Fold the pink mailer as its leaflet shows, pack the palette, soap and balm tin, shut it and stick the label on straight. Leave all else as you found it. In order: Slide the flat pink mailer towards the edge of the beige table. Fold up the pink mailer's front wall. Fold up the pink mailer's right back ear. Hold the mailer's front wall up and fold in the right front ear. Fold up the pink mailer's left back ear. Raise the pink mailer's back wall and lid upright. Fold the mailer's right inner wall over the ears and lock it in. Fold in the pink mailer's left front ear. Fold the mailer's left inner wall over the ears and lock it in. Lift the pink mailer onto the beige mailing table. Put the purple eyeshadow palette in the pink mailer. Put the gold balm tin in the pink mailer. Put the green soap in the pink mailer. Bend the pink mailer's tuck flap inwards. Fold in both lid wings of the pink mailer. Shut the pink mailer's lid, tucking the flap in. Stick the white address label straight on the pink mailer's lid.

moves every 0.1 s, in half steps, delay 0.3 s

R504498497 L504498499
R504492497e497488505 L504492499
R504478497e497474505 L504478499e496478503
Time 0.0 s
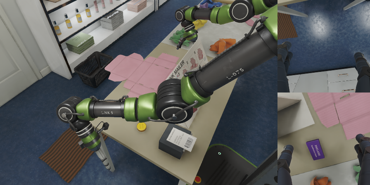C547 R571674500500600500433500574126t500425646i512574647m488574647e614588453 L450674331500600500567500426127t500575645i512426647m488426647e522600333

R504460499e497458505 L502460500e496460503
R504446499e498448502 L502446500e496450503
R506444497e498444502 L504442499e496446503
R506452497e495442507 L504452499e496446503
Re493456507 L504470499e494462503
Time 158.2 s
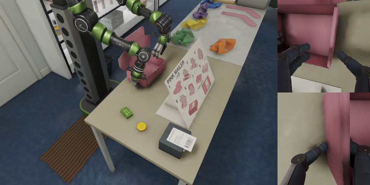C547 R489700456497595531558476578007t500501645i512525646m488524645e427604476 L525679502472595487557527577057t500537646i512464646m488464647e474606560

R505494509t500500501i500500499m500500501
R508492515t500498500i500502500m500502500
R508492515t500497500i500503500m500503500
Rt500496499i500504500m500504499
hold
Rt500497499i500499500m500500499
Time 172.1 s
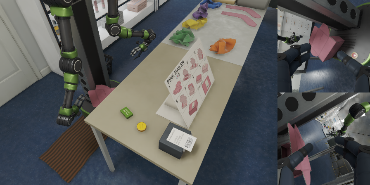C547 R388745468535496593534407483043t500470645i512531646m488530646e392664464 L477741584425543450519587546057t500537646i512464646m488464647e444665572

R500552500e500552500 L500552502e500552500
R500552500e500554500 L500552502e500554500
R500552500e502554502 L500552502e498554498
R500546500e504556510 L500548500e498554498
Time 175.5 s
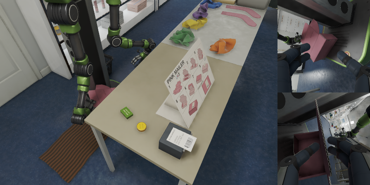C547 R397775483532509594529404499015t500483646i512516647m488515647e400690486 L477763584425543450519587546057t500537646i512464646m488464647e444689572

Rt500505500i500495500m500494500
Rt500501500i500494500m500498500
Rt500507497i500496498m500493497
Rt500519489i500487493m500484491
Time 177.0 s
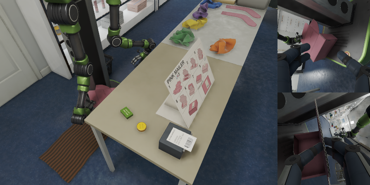C547 R397775483531509594529404499000t500493644i512506646m488506647e400690487 L477763584425543450519587546057t500537646i512464646m488464647e444689572

R576462508493494519500
R576464508493494519500
R577466512493494519500
R577468514493494519500
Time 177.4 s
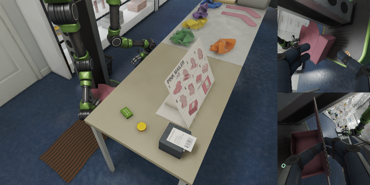C547 R409769484526517595540408505000t500493644i512506646m488506647e399689499 L477763584425543450519587546057t500537646i512464646m488464647e444689572

R576470521491496518500
R573470527489498518500t500527482i500477487m500474484
R568472536487502518500
R560472545487508520500
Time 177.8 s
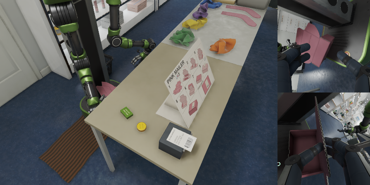C547 R422763486518524595550414512000t500493644i512506646m488506647e392688502 L477763584425543450519587546057t500537646i512464646m488464647e444689572

R551474555485514521500
R540474563485520521500
R533476568485526521500
R520478566489532522500
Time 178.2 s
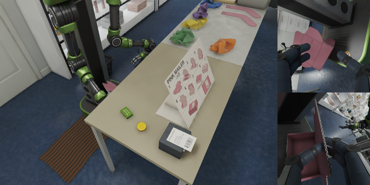C547 R434758491514533593559422519000t500493644i512507646m488506646e386688501 L477763584425543450519587546057t500537646i512464646m488464647e444689572

R511482561493538523500
R504484554499540522500
R500484551501542520500
R495486547501542518500
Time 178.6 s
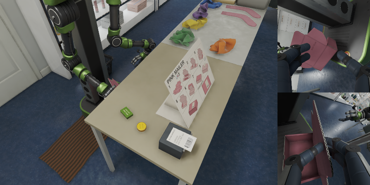C547 R441754503523545587573433516000t500493644i512507646m488506646e373685502 L477763584425543450519587546057t500537646i512464646m488464647e444689572

R489486548500544516500
R485486549500544514500
R483486547500544512500
R485490533501530508500
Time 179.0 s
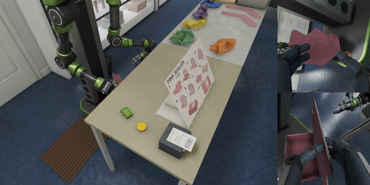C547 R441752511535549580581442500000t500493644i512507646m488506646e365682503 L477763584425543450519587546057t500537646i512464646m488464647e444689572

Rt500527483i500476486
R497498505
hold
hold
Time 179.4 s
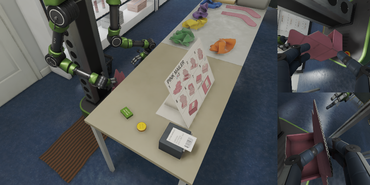C547 R439750519549552569583448480000t500493644i512507646m488506646e352676501 L477763584425543450519587546057t500537646i512464646m488464647e444689572

hold
R500496500 L500496500
R500490500e500490500 L500490500e500490500
R500480500500502500500e500480500 L500480500e500480500
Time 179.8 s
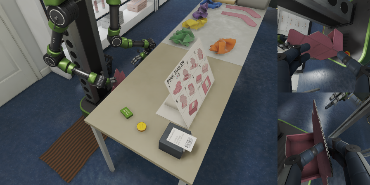C547 R439750519551552569583449478000t500493644i512507646m488506646e351675501 L477763584425543450519587546057t500537646i512464646m488464647e444689572

R500470500e500470500 L500472500e500470500
R500464500e500462500 L500464500e500462500
R500454500t500526484m500474484e502456500 L500456500e500454500
R500446500e500448500 L500446500e498448498
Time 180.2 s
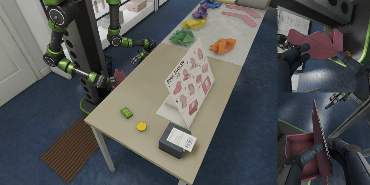C547 R439748519551552569583448478000t500493644i512507646m488506646e351674501 L477761584425543450519587546057t500537646i512464646m488464647e444687572

R500438500e498446500 L500440500e496446499
R500436500e496446503 L500434500e495446497
R500440500e498446502 L498440500e496448499
R500446500e500448502 L498444500e498448498
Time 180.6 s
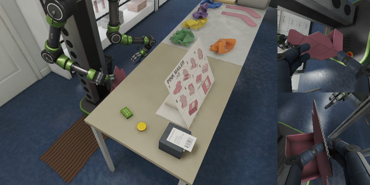C547 R439740519551552568583449477000t500493644i512507646m488506646e350664501 L477753584425543450519587546057t500537646i512464646m488464647e443678571

R500448500e502448500 L500450500e500448500
R500448500e502448500 L500448500e500448500
R500446500e500448500 L500448500e500448500
R500450500e502448500 L500448500e500448500
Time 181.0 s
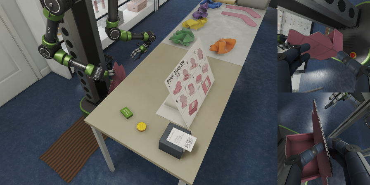C547 R439731519551552568583449477000t500493644i512507646m488506646e350657501 L477744584425543450519587546057t500537646i512464646m488464647e443671571

R498448500e500448502 L500448500e500448500
R498450500e502448502 L500448500e500448500
R500446500e500448502 L500446500e500448500
R500446500e502448500 L500448500e500448500
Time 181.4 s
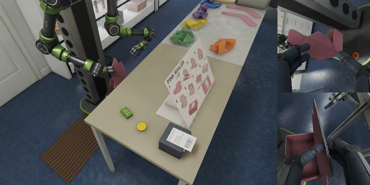C547 R439722519551552568583449477000t500493644i512507646m488506646e350649501 L477735584425543450519587546057t500537646i512464646m488464647e443663571

R500446500e502448500 L500448500e500448500
R500448500e502448500 L500450500e500448500
R500450500t500526485i500475485m500473484e502448500 L500450500e500448500
R500446500e500448500 L500446500e498448500
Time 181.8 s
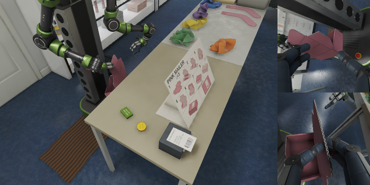C547 R439713519551552568583449477000t500493644i512507646m488506646e350640501 L477726584425543450519587546057t500537646i512464646m488464647e443654571

R500446500e500448500 L500446500e498448500
R500446500e500448502 L500446500e498448500
R500450500e502448502 L498450498e500448500
R500450500e502448502 L500450500e500448500
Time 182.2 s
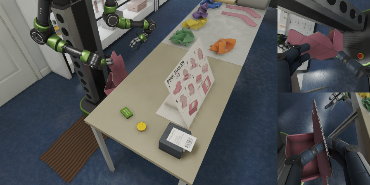C547 R439704519551552568583449477000t500493644i512507646m488505646e350631501 L477717584425543450519587546057t500537646i512464646m488464647e443645571

R500448500e500448500 L500448500e500448500
R500448500e500448500 L500448500e500448500
R498446500e500448500 L500446500e498448500
R498448500e502448502 L498448500e500448500
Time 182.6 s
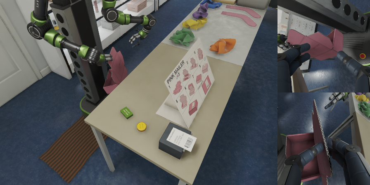C547 R439695519551552568583449477000t500493644i512507646m488505646e350622501 L477708584425543450519587546057t500537646i512464646m488464647e443636571

R498448500e502448502 L500448500e500448500
R500448500e502448500 L500448500e500448500
R500448500e502448500 L500448500e500448500
R500446500e502448500 L500448500e500448500
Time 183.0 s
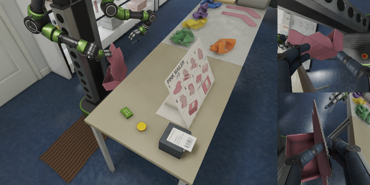C547 R439687519551552568583449477000t500493644i512507646m488505646e350613501 L477699584425543450519587546057t500537646i512464646m488464647e443627571

R500448500e502448500 L500450500e500448500
R500446500e502448500 L500448500e500448500
R500446500e502448500 L500446500e500448500
R500448500e502448502 L500446500e500448500
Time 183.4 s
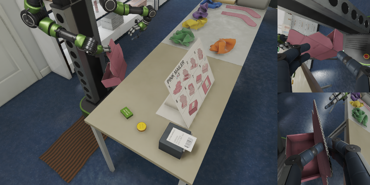C547 R439677519551552568583449477000t500493644i512507646m488505646e350602501 L477689584425543450519587546057t500537646i512464646m488464647e443616571

R500448500e502448502 L498448500e500448500
R500450500e502448500 L498450500e500448500
R500454500e504450499 L500456500e502448502
R500464500e506454499 L500464500e504452501
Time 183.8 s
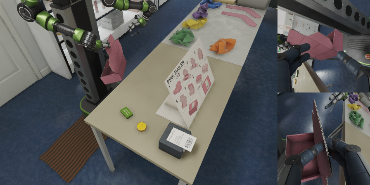C547 R439668519551552568583449477000t500493644i512507646m488505646e350593501 L477680584425543450519587546057t500537646i512464646m488464647e443607571

R500472500e504466499 L500472500e504464501
R500482500e502478500 L500482500e500478500
L500490500
hold
